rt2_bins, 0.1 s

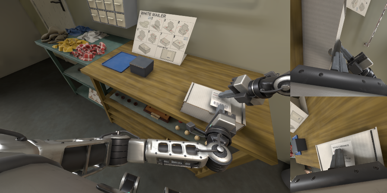R 534 -207 92, 44 38 -81, -19 -84 -50, 0. L 453 -188 91, 97 -22 -10, 10 -2 99, 0. Base. Head 17 48. Camera 115 23 454, 64 19 -74, 29 -96 0

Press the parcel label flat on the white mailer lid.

0 128 128 128 128 128 128 255 128 128 128 128 128 128 255 128 128 128 128 128
